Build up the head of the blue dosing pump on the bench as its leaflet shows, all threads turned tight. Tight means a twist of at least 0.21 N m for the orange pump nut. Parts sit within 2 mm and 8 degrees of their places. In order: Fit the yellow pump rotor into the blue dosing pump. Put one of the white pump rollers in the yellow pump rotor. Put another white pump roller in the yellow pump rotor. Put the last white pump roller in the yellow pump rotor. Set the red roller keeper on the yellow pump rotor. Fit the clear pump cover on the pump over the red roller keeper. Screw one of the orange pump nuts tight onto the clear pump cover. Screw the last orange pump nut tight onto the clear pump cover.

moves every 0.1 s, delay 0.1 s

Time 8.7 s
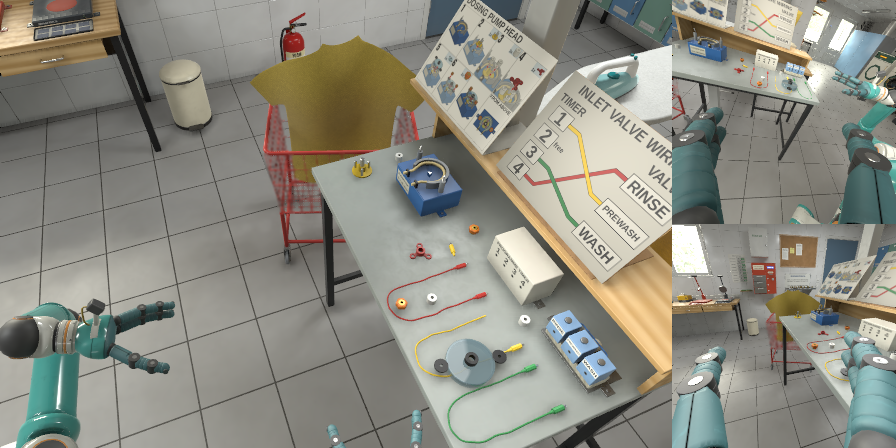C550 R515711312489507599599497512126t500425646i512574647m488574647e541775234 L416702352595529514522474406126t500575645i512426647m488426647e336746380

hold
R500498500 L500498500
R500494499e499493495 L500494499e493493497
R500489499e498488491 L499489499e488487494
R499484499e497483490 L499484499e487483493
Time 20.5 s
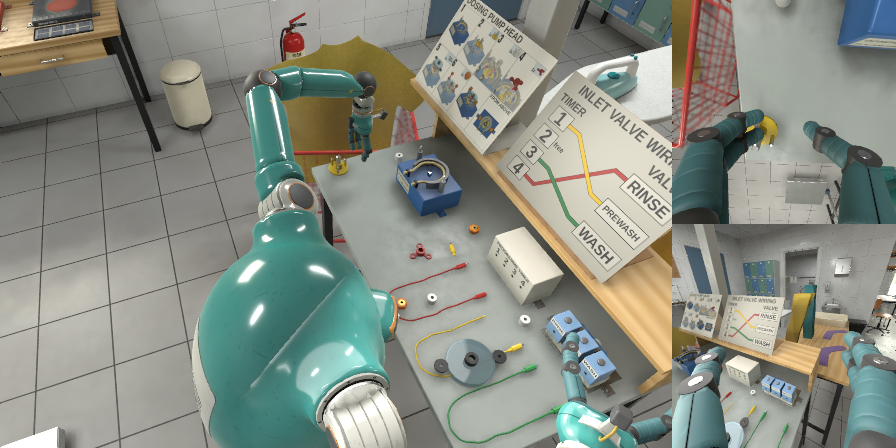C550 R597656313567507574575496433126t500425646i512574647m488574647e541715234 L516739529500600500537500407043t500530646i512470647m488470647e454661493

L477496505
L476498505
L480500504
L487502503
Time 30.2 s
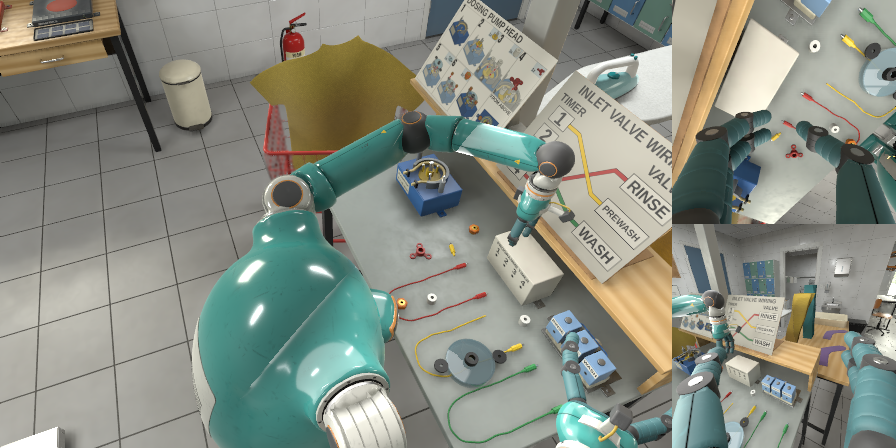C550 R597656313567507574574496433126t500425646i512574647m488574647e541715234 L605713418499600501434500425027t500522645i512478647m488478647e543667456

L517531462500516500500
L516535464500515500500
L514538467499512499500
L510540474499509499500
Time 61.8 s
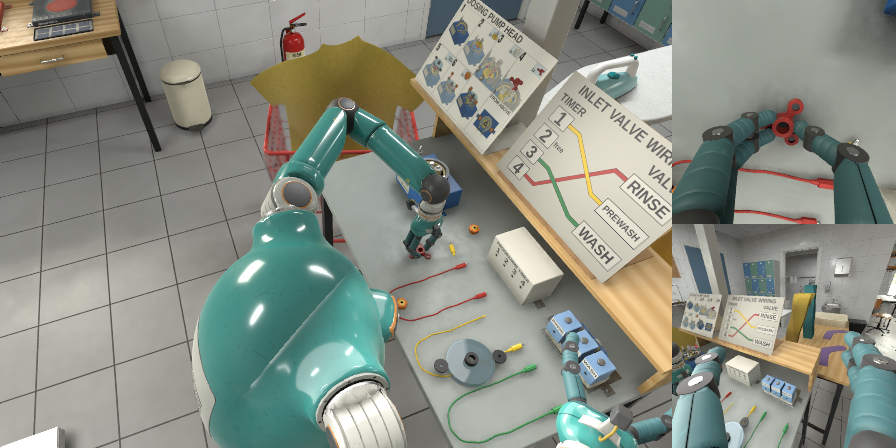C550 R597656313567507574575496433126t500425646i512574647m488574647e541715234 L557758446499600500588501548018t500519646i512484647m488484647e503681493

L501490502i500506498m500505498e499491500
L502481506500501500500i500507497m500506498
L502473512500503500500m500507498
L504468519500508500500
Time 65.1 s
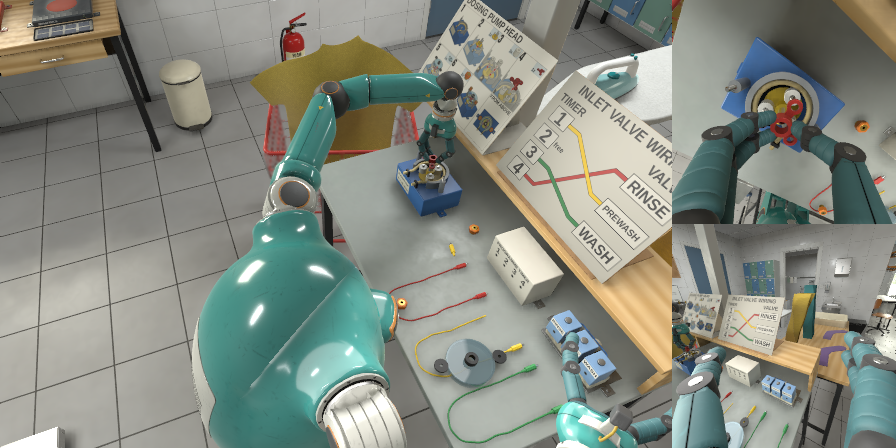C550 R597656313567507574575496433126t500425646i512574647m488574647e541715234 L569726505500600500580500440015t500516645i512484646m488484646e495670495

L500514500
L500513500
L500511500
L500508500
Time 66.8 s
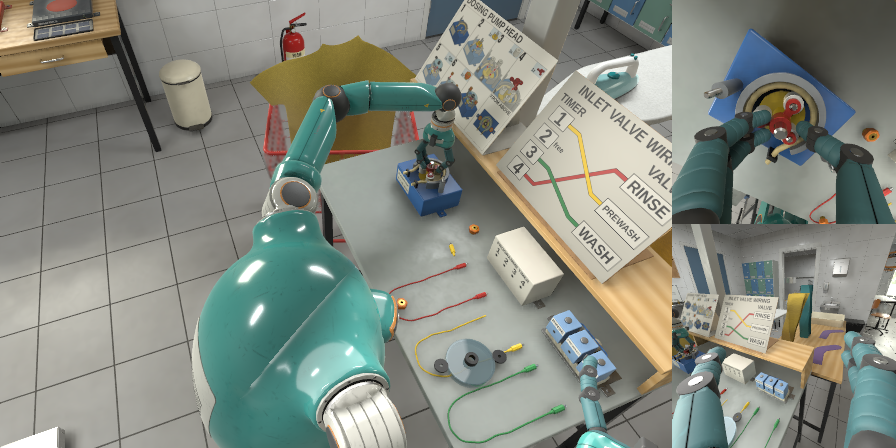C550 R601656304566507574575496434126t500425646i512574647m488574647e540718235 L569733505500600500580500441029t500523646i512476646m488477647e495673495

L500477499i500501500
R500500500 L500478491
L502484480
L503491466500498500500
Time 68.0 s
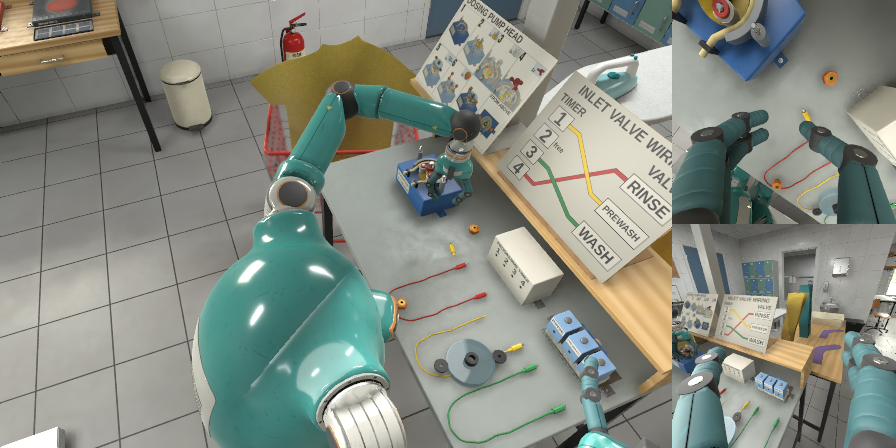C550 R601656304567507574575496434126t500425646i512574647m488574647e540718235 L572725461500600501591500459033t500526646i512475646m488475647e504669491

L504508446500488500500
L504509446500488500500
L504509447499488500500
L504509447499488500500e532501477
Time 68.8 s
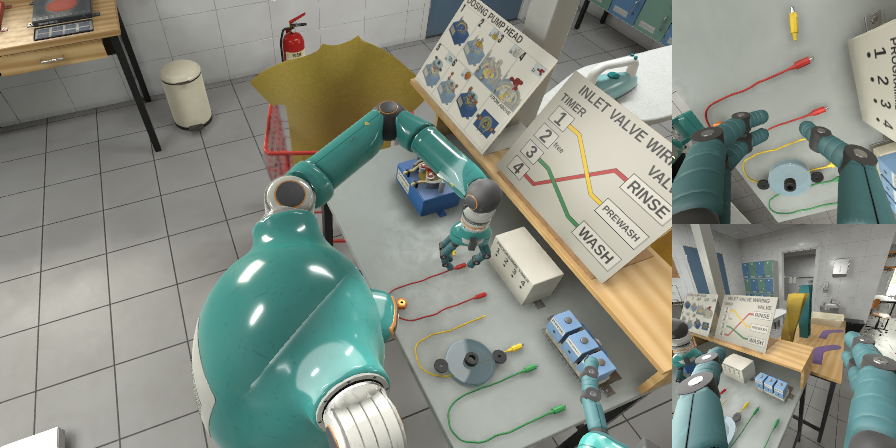C550 R601656304567507574575496434126t500425646i512574647m488574647e540718235 L575733413500600500600500494033t500526646i512475646m488475647e531672473

L504511447500489500500
L504511447500489500500
L504512447500490499500
L504512449500492499500
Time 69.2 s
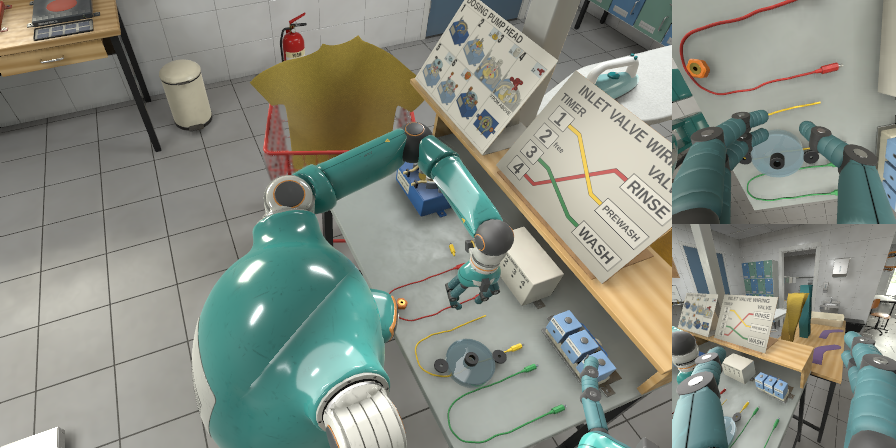C550 R601656304567507574575496433126t500425646i512574647m488574647e540718235 L576737389499600500599501511033t500526646i512475646m488475647e544675456

L503512452499495500500
L502511461499497500500
L502508471
L501505482
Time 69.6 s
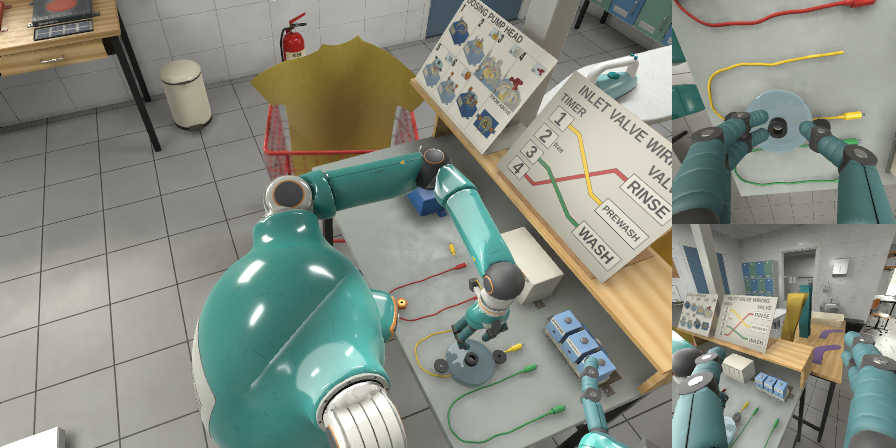C550 R601656304567507574575496433126t500425646i512574647m488574647e540718235 L577743369499600500598501519033t500526646i512475646m488475647e552678438

L501504491
L501503496
L500502498
hold
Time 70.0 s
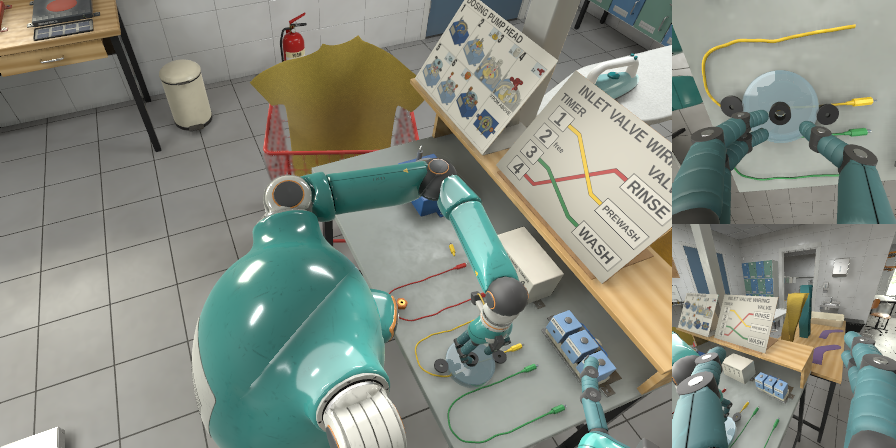C550 R601656304567507574575496434126t500425646i512574647m488574647e540718235 L578745363500600500598500520033t500526646i512475646m488475647e553679433

hold
hold
L498503501500501500500
L497506500500502500500
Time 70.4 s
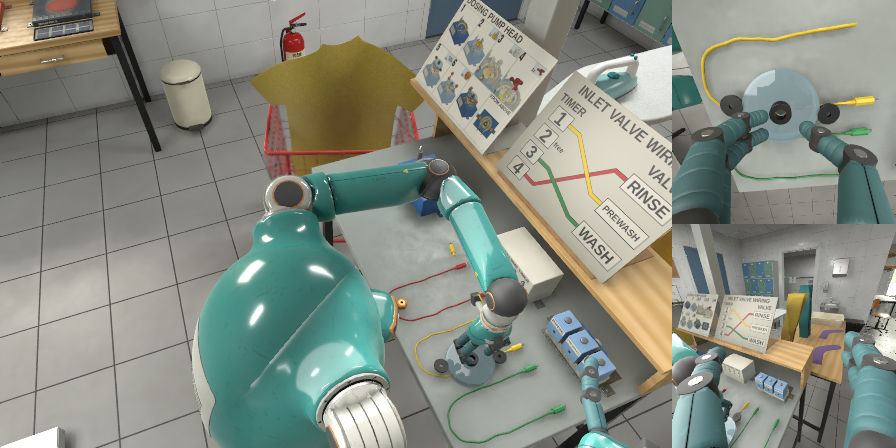C550 R601656304567507574575496434126t500425646i512574647m488574647e540718235 L577745363500600500598500519033t500526646i512475646m488475647e553679433

L498511500500502500500
L498514500500502500500
L499512500
L500507500
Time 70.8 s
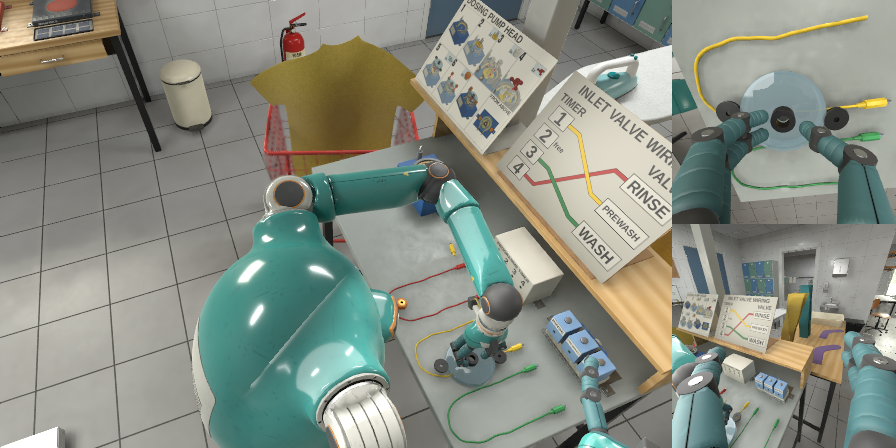C550 R601656304567507574575496434126t500425646i512574647m488574647e540718235 L576750363500600500599500517033t500526646i512475646m488475647e553682433

L500504500
hold
L500501500
hold
hold
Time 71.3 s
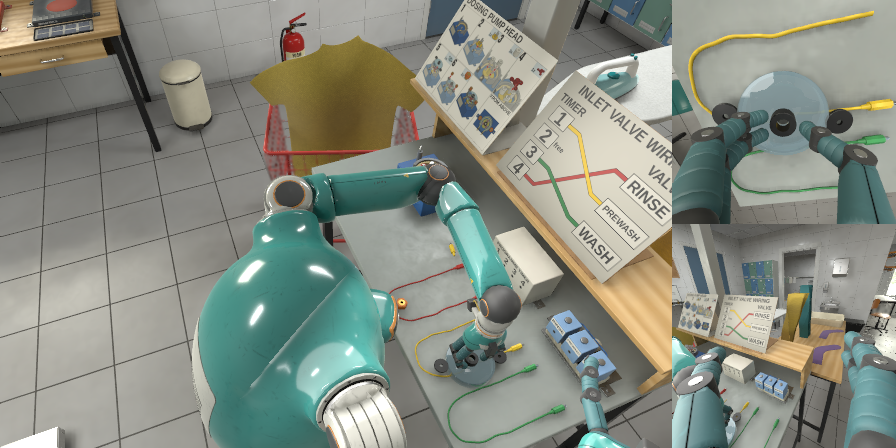C550 R601656304567507574575496434126t500425646i512574647m488574647e540718235 L577752363500600500599500516033t500526646i512475646m488475647e553683433

hold
L500501501t500495500i500504500m500505500
L500502502
L500502502t500495500i500504500m500505500
L500502501t500495500i500504500m500505500
L500501500t500498500i500504500m500504500
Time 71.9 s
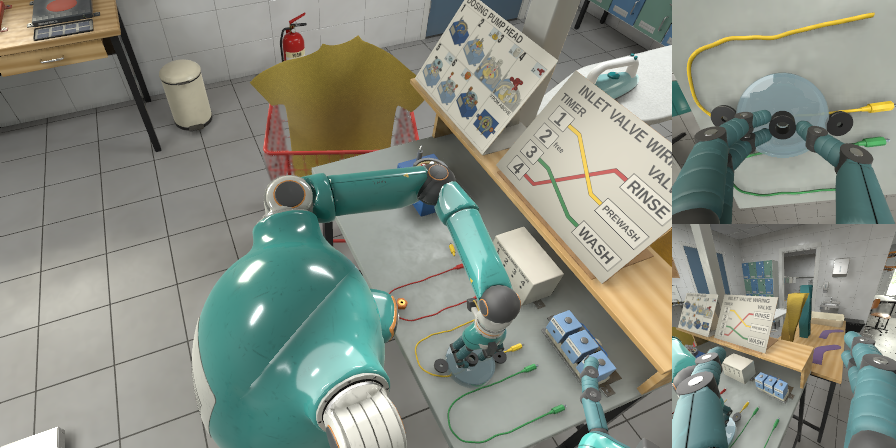C550 R601656304567507574575496434126t500425646i512574647m488574647e540718235 L577752364500600500599500516025t500521646i512478646m488480647e553684434

L500499500t500500499i500504500m500501500
L500495500t500496499i500501500m500503499
L500490500t500490497i500504499m500506498
L500484500t500485495i500508497m500510496
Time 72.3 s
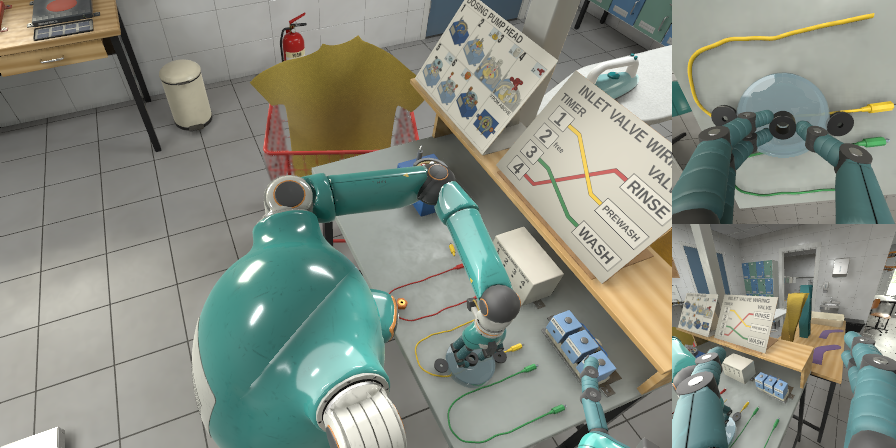C550 R601656304567507574575496434126t500425646i512574647m488574647e540718235 L577752364500600500599500516024t500521646i512481647m488481647e553683434

L500479500i500509496m500511496
L501482500t500487495i500510496m500512496
L500489501
L500494501
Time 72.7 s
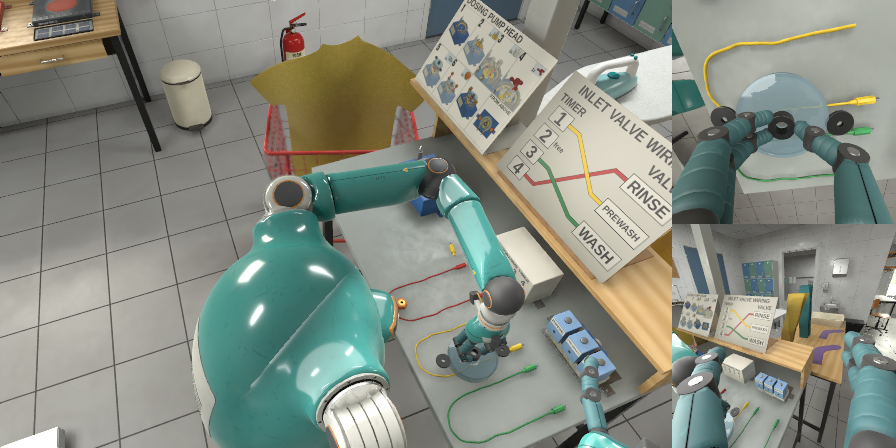C550 R601656304567507574575496434126t500425646i512574647m488574647e540718235 L577744364500600500599500516021t500519645i512481646m488481647e553679434

hold
L500499499
hold
hold
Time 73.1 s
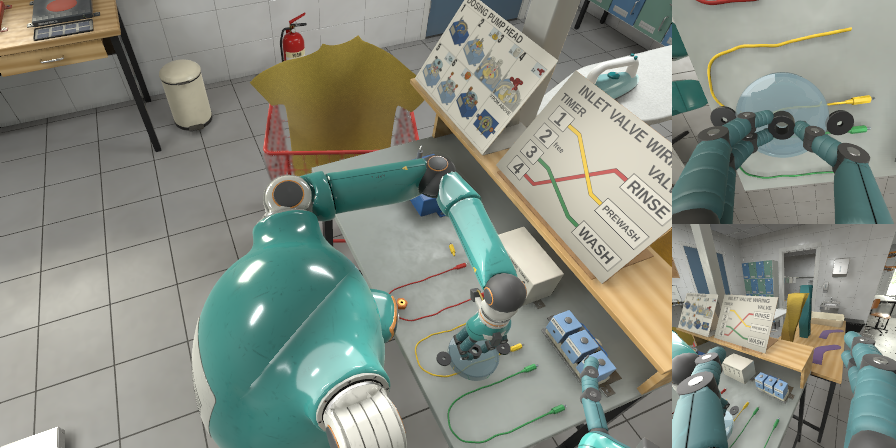C550 R601656304567507574575496434126t500425646i512574647m488574647e540718235 L576743364500600500599500516021t500519645i512481646m488482647e553678434

hold
L500497504
L500494508
L499490518
L498488528500501500500e492489526
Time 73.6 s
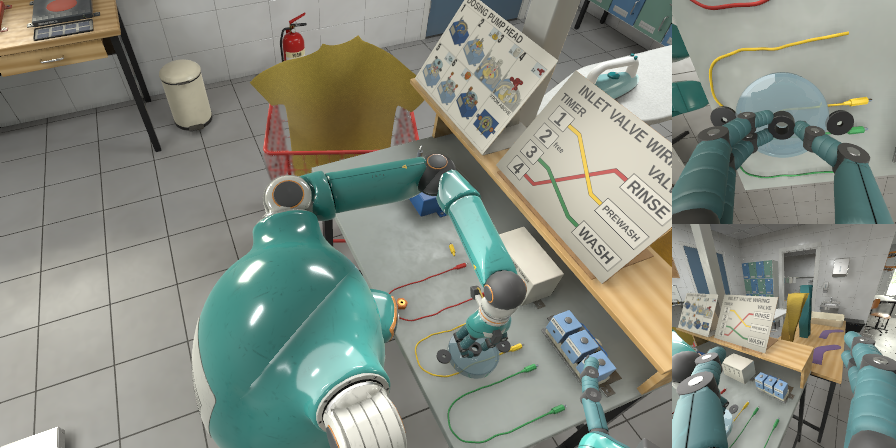C550 R601656304567507574575496434126t500425646i512574647m488574647e540718235 L577741365500600500599500516021t500519645i512481646m488482647e552677436

L497486539500504500500
L497484547500508500500
L497484551500512501500
L497485552500514501500
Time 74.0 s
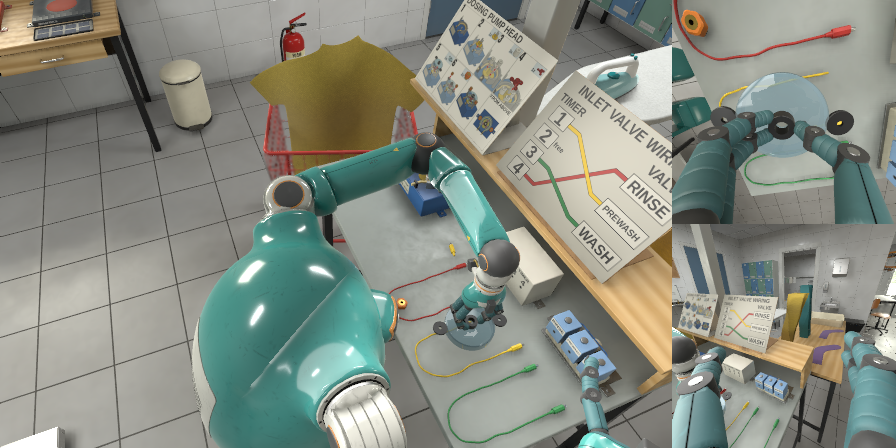C550 R601656304566507574575496434126t500425646i512574647m488574647e540718235 L576735381501600500599500510021t500519645i512481646m488482647e547673451

L497485552500516500500
L496485552501518500500
L496486552501519500500
L497486552500519500500
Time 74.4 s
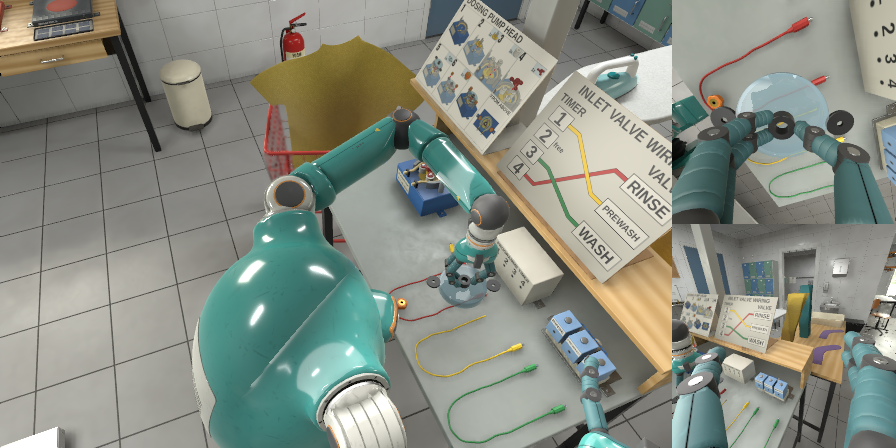C550 R601656304566507574575496434126t500425646i512574647m488574647e540718235 L574729405500600500599500486021t500519645i512481646m488482647e535671469

L497487552500519501500
L497488552501519501500
L497488552501519500500
L497488552500519500500e468494519
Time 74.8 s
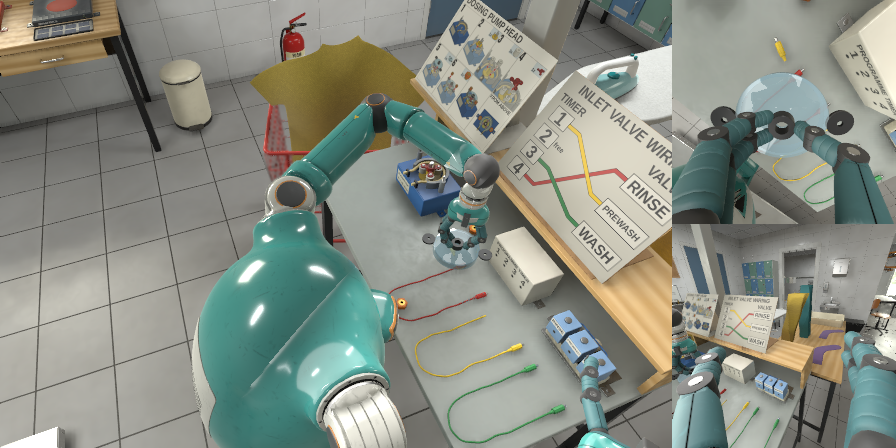C550 R601656304566507574575496434126t500425646i512574647m488574647e540718235 L573723428500600500591500458021t500519645i512481646m488482647e522669482

L496489553500519500500e469494516
L496490553500518500500e471496514
L497491553500518500500
L497490553501519500500
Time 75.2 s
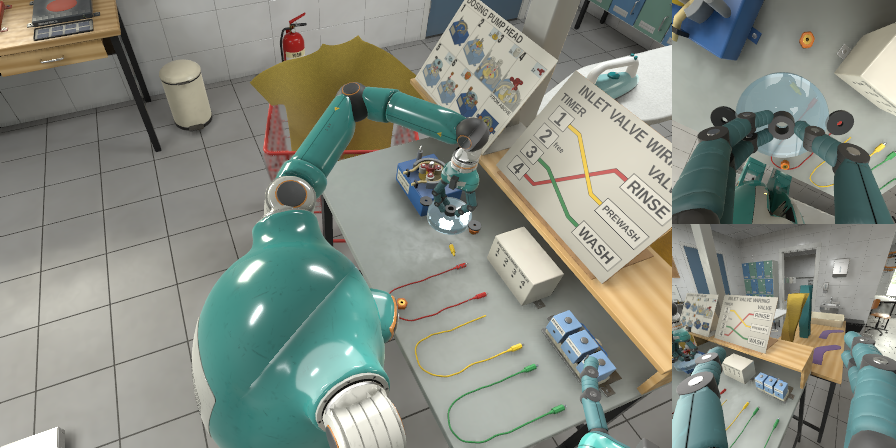C550 R601656304566507574575496434126t500425646i512574647m488574647e540718235 L572718451500600499576499435021t500519645i512481646m488482647e508667489

L497491553501519500500
L497493552500519500500
L496494553500518500500
L497496553501516500500
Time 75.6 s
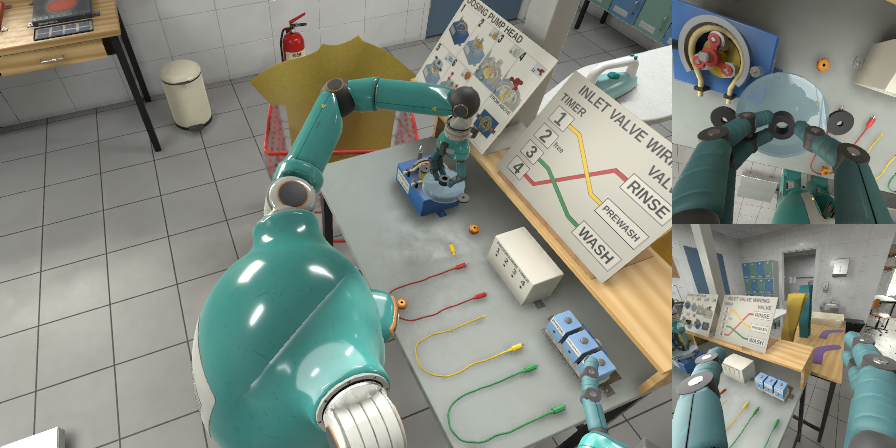C550 R601656304567507574575496434126t500425646i512574647m488574647e540718235 L570714475500600499555499416021t500519645i512481646m488482647e499667493

L497499552501512500500
L497503548500508500500
L497507538500505500500
L498511525
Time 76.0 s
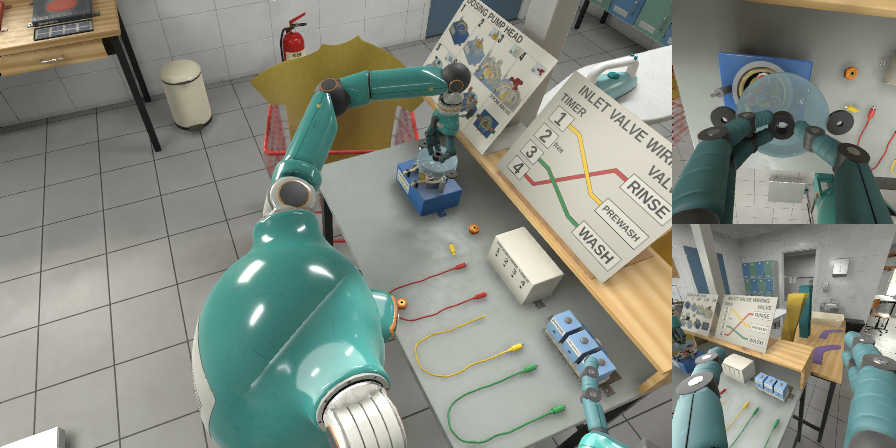C550 R601656304567507574575496434126t500425646i512574647m488574647e540718235 L569714497500600499539499408021t500519645i512481646m488482647e496668494

L499510513501501500500
L500507505
L501505501
L500503500
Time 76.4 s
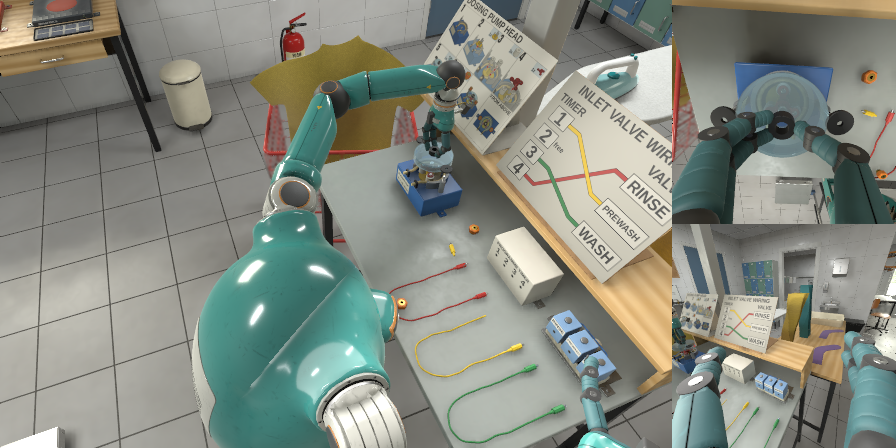C550 R601656304567507574575496434126t500425646i512574647m488574647e540718235 L569718505500600500536500407021t500519645i512481646m488482647e495670495

L500501500
hold
hold
L500503499500501500500
L500507499500502501500
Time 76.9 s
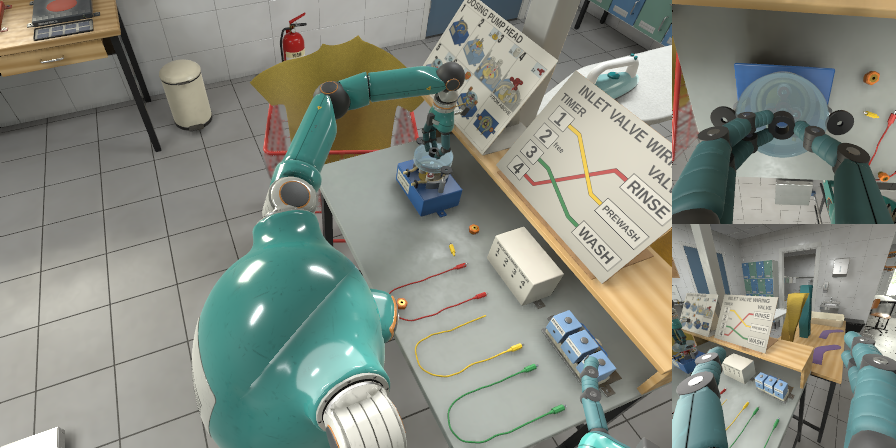C550 R601656304567507574575496434126t500425646i512574647m488574647e540718235 L569719505500600500536500407021t500519645i512481646m488482647e495671495

L500511499501502501500
L500513500e500500500
L500514500
L500513500
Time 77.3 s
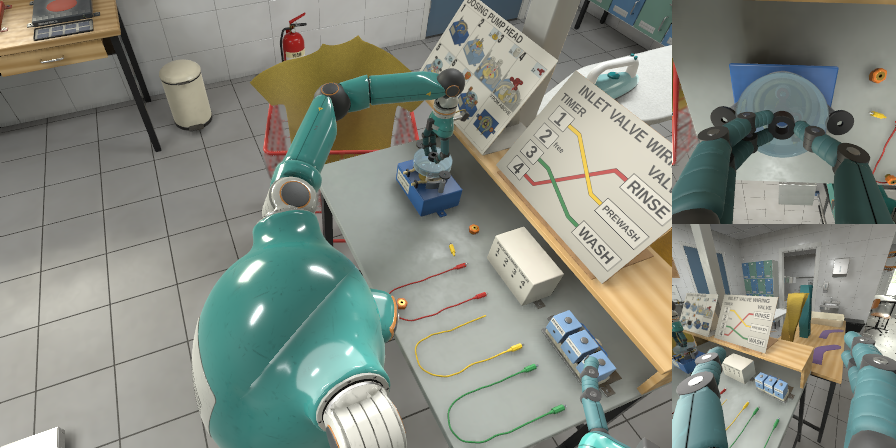C550 R601656304567507574575496434126t500425646i512574647m488574647e539718235 L569724505499600501534501406021t500519645i512481646m488482647e495671495

L500512499
L500507500
L500504500
hold
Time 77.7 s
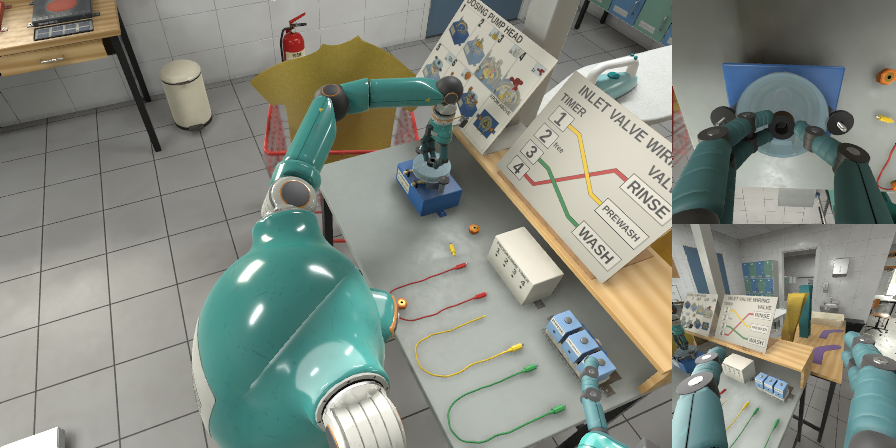C550 R601656304567507574575496434126t500425646i512574647m488574647e539718235 L569728505499600501534501406021t500519645i512481646m488482647e495673495

hold
L500501500
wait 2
Lt500493498i500505499m500506499
Lt500501500i500501500m500501500
L500500500t500502500i500499500m500499500
L500499500t500503500i500497500m500497500
L500497500t500503500i500496500m500496500
L500493499t500503500i500496500m500496500
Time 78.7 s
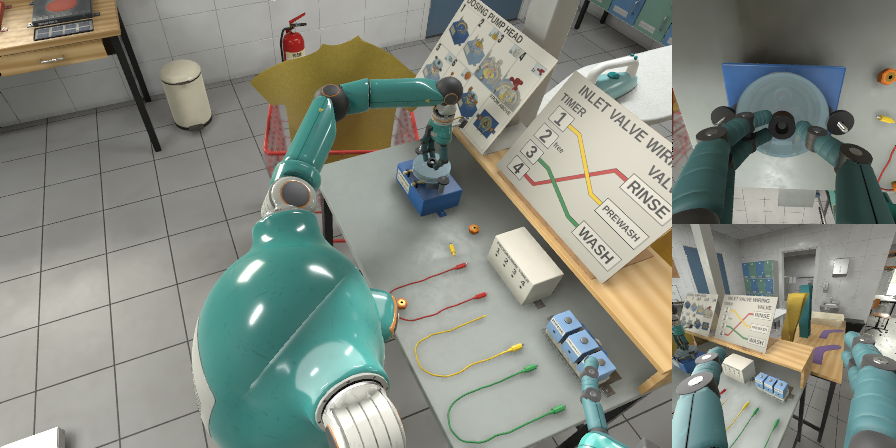C550 R601656304567507574575496434126t500425646i512574647m488574647e539718235 L569728505499600501534501406026t500522646i512479646m488479647e495673495

L498486495t500503500i500498500
L497481487500499500500
L493484473500495500500
L490492460500490500500
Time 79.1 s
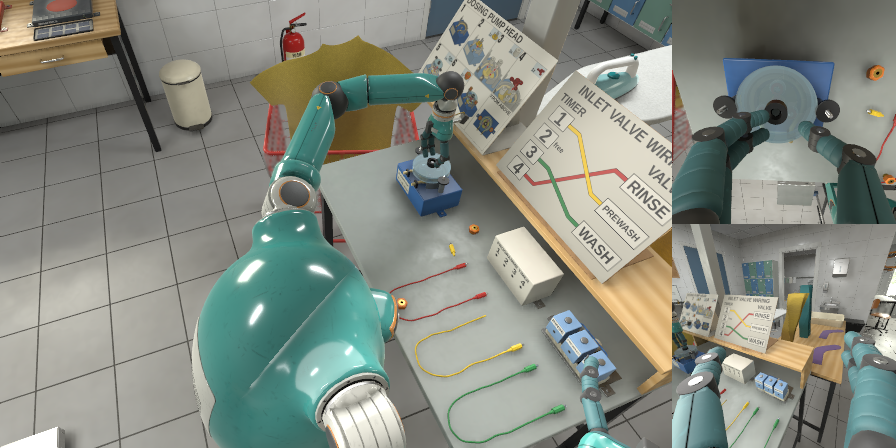C550 R601656304567507574575496434126t500425646i512574647m488574647e539718235 L568722500499600501536501407032t500525646i512476646m488476647e494671495

L488499453500481500500
L487504451499473500500
L487508450499468500500
L487510451500466500500
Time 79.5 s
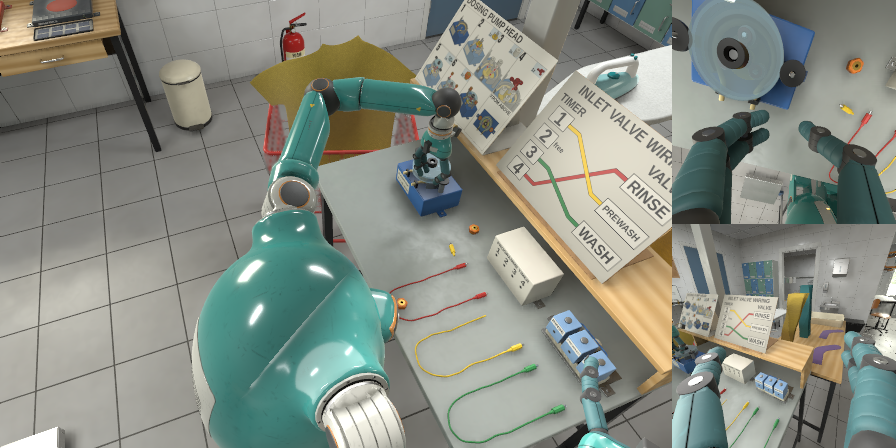C550 R601656304567507574575496434126t500425646i512574647m488574647e539718235 L562722480499600500563501423032t500525646i512476646m488476647e490669496

L487511451500465500500
L487512451499465500500e507497498
L488514452499465500500
L488514452500464500500
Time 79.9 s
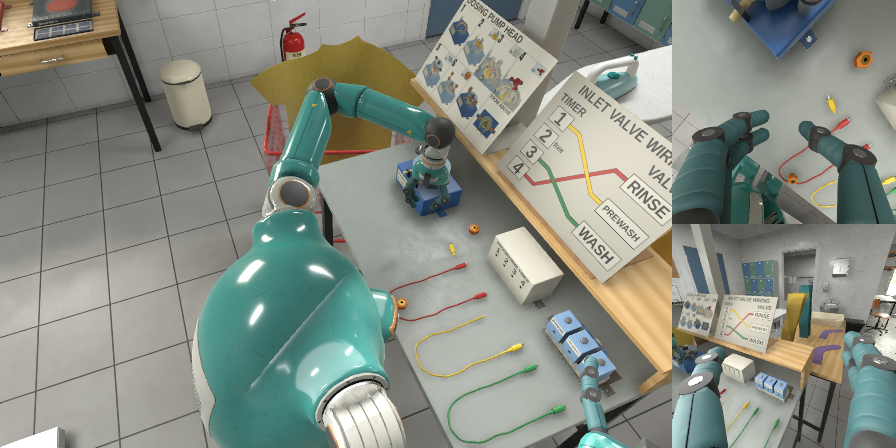C550 R601656304567507574575496434126t500425646i512574647m488574647e539718235 L556728458499600500593501464032t500525646i512476646m488476647e491668495

L488514452500464500500
L487516452500464500500
L487517452500464500500
L488517453500465499500
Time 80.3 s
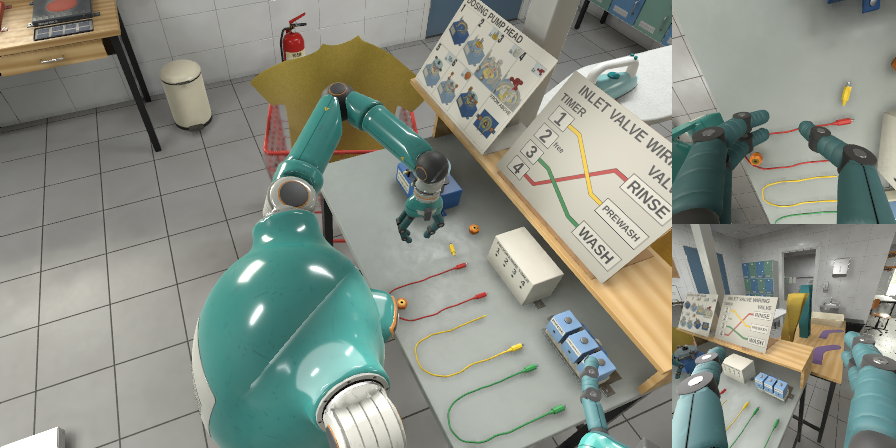C550 R601656304567507574575496434126t500425646i512574647m488574647e540718235 L550734437499600500599501517032t500525646i512476646m488476647e500671493

L488517453499466499500
L488517453499468500500e538510481
L489517456500475500500
L490517460500482500500
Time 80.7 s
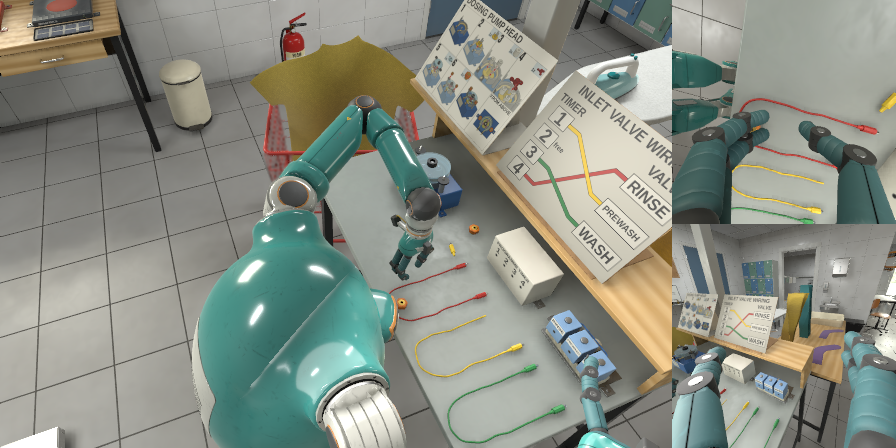C550 R601656304567507574575496434126t500425646i512574647m488574647e540718235 L545742416500600500580500561032t500525646i512476646m488476647e516675486

L492515468499489500500
L494511478499495500500
L496507487
L498505493
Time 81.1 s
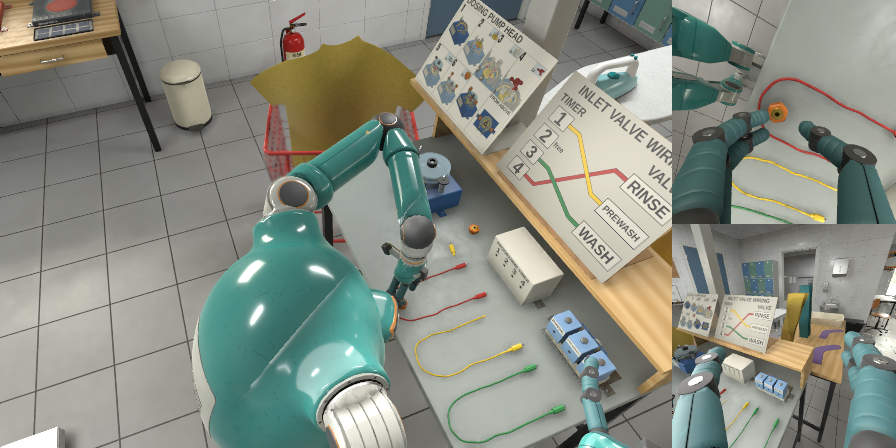C550 R601656304567507574575496434126t500425646i512574647m488574647e540718235 L541748403500600500571500571032t500525646i512476646m488476647e528681477

L499503496
L500502499
L500501500
hold
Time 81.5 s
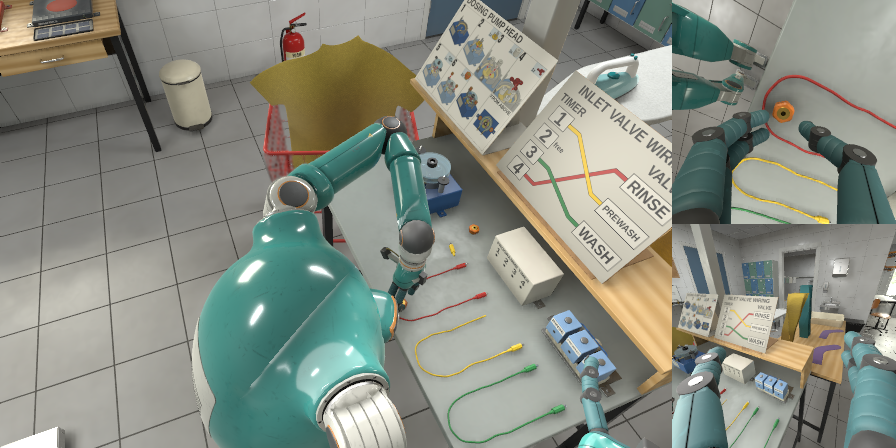C550 R601656304567507574575496434126t500425646i512574647m488574647e540718235 L541749402500600500570500571032t500525646i512476646m488476647e530683476

hold
L499500501500504500500
L498502501500509500500
L497505501500512500500
L497508501500514500500
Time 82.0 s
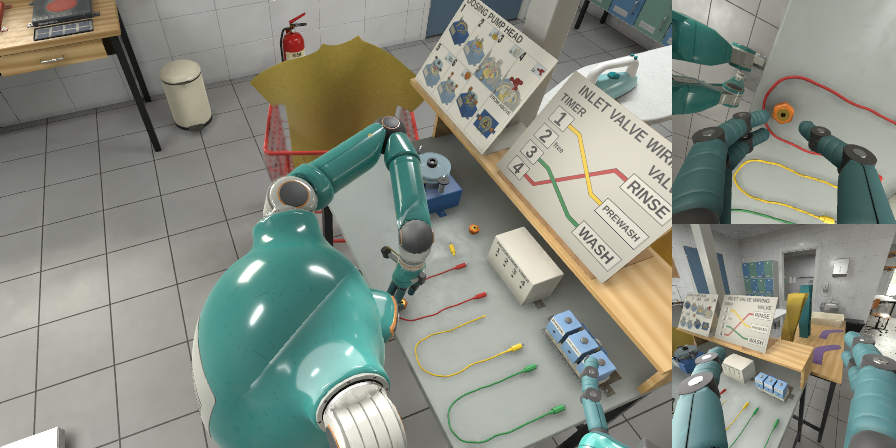C550 R601656304567507574575496434126t500425646i512574647m488574647e540718235 L541749402500600500575500566032t500525646i512476646m488476647e530683476

L499511501500512500500
L500512500500508500500
L500510500e501503499
L500506500
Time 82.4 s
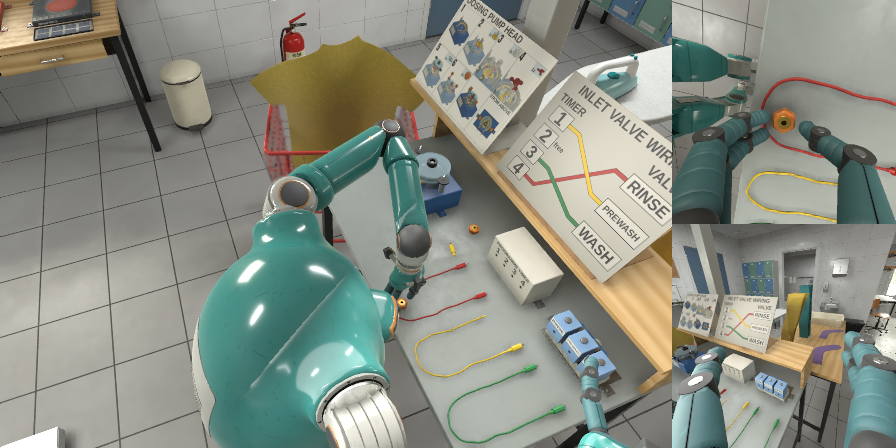C550 R601656304567507574575496434126t500425646i512574647m488574647e540718235 L540754403500600500585500553032t500525646i512476646m488476647e530686476

L500503500
L500502500
hold
hold
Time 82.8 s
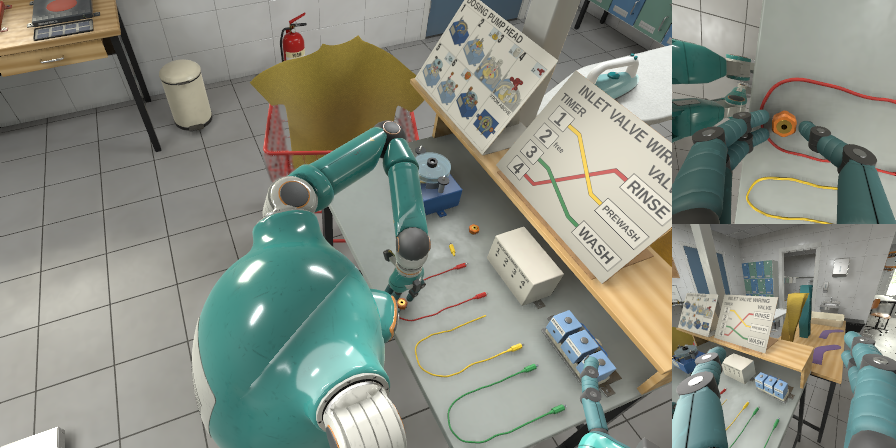C550 R601656304567507574575496434126t500425646i512574647m488574647e540718235 L540756403500600500585500552032t500525646i512476646m488476647e530686476

L500500500
hold
Lt500496500i500504500m500505500
L500501501t500495500i500510500m500506500
L501502502t500495500i500506500m500506500
L501502501t500495500i500505500m500506500
L500502500t500499500i500501500m500501500
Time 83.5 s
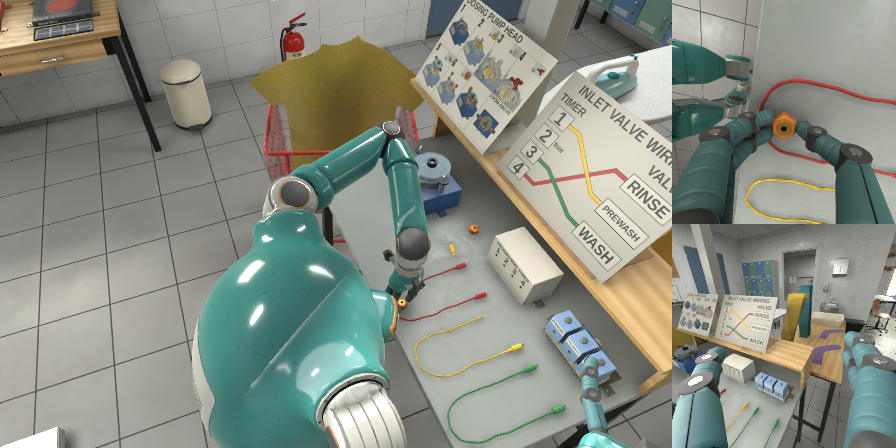C550 R601656304567507574575496434126t500425646i512574647m488574647e540718235 L540756403500600500585500552023t500521646i512482647m488481647e530687476

Lt500495498i500504499m500504498
L500500500t500490496i500508497m500508497
L500496502t500487495i500510496m500510496
L502491504
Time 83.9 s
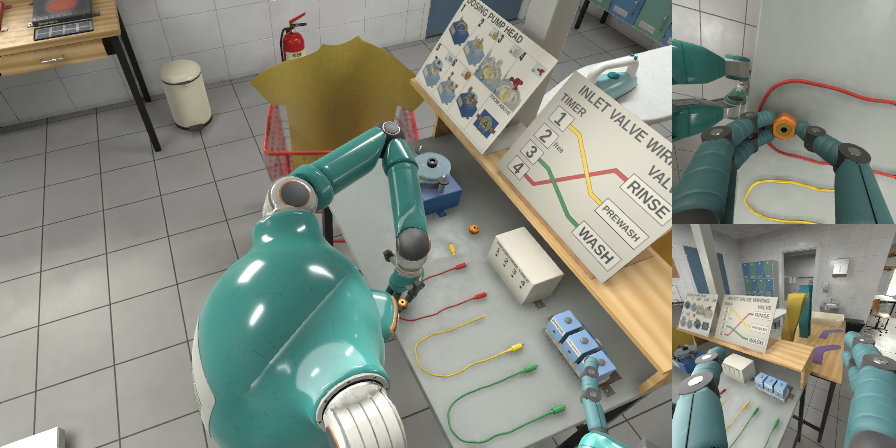C550 R601656304567507574575496434126t500425646i512574647m488574647e540718235 L540757403500600500585500552020t500520645i512483646m488482647e530687476

L505484511500499500500m500510497
L508478521500496500500t500488496
L512475532500488500500
L516475540500478500500
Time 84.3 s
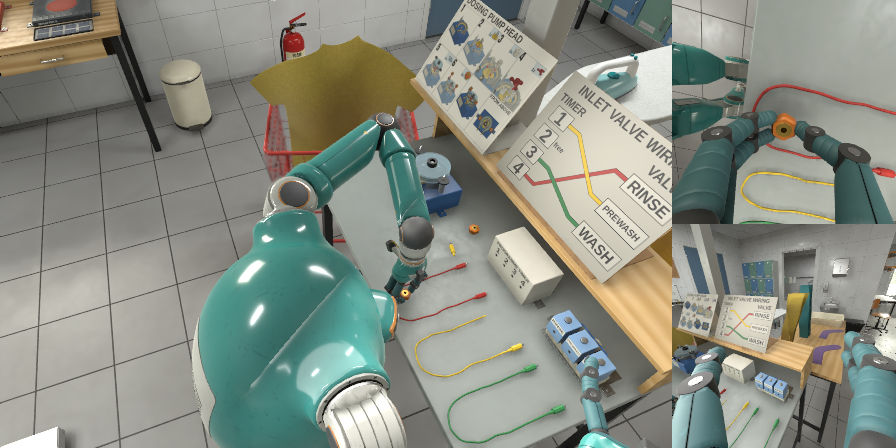C550 R601656304567507574575496434126t500425646i512574647m488574647e540718235 L542750408500600500584500554018t500519645i512484646m488483646e525681480

L518475545501468500500
L518477546501460501500e466481517
L518479546500457500500e468482513
L519480547500456500500e471484510
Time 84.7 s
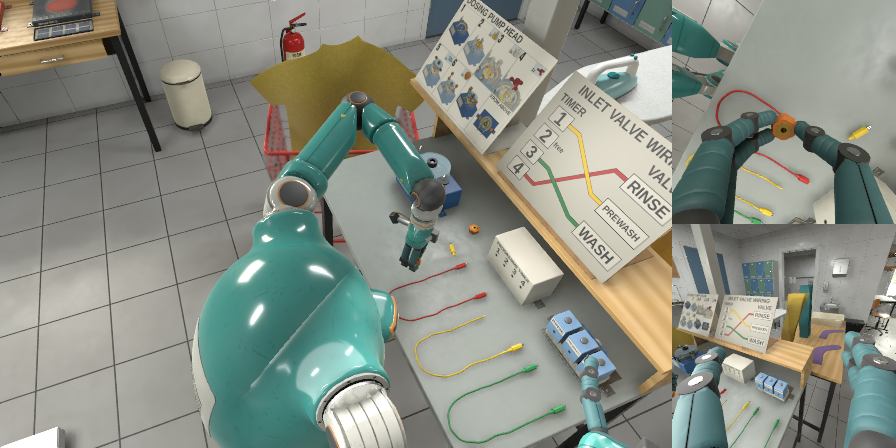C550 R601656304566507574575496434126t500425646i512574647m488574647e540718235 L550739427500600500551500586018t500519645i512484646m488483647e510673489

L519480548501456500500e477489507
L519481548501456500500e481492505
L519483548501457500500e487495503
L520484549501457500500e492494501
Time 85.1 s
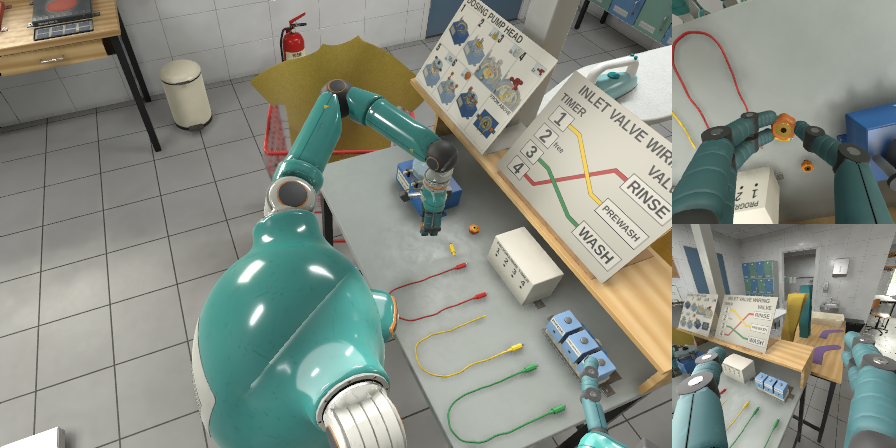C550 R601656304566507574575496434126t500425646i512574647m488574647e540718235 L558730448500600499486501599018t500519645i512484646m488483647e499668493

L519486548500456500500e496495500
L519485549501457500500
L519487548501464500500
L518491545501472500500
